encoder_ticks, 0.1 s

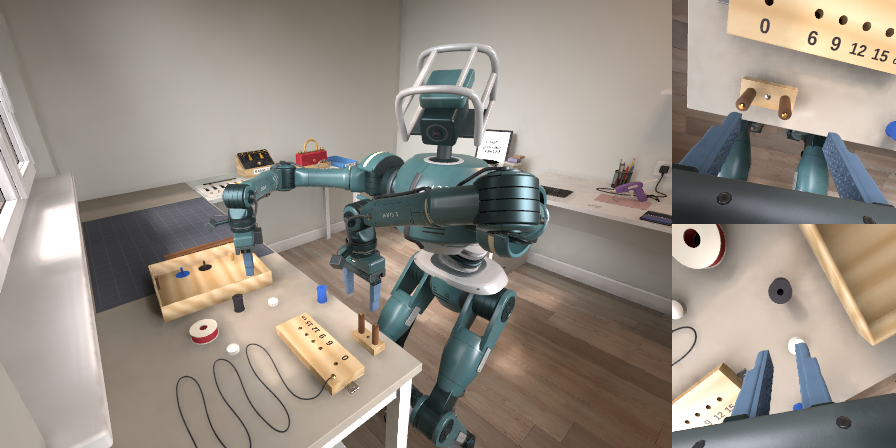R joints 92 47 -86 90 -88 96 -111, 506 -251 134, -1 0 -100, -42 -91 0, 22. L joints 117 20 -111 116 109 -70 87, 349 35 127, 0 1 -100, 0 -100 -1, 78. Torso joints 287. Base. Camera 789 539 604, -55 -74 -39, -80 60 -3
3095,2580,1073,3074,1043,3141,779,22,3380,2273,786,3364,3292,1247,3043,78,287,0,0,2048

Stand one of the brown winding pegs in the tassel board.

3095,2581,1073,3074,1043,3141,779,22,3376,2272,783,3365,3286,1251,3046,38,287,0,0,2048
